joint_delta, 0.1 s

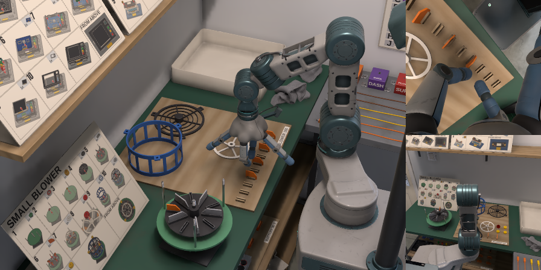R joints 63 -75 -4 134 -2 53 -77, 374 -91 948, -6 1 -100, -1 100 1, 13, tips 0 -16 158, 124 0 138, 0 16 158, -124 0 138. Torso joints 590. Base. Camera -26 1258 2218, 29 -71 -64, -93 -36 -2

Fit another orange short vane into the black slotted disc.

R500507541527511441480501t500500500i499500500m500500500r500500500 B500500500
